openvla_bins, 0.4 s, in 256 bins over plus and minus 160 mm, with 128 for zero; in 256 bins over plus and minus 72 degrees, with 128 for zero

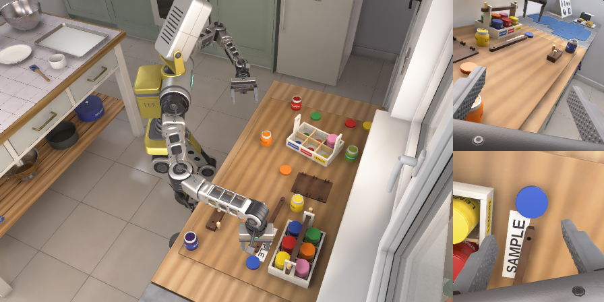R 100 331 1331, 4 67 74, -100 -1 5, 70. L 82 -227 1727, 4 84 -54, -100 6 1, 90. Base. Camera 1328, -4 -67 -74

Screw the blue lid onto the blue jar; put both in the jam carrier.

124 134 129 128 126 125 162 128 128 128 128 128 128 208 128 128 128
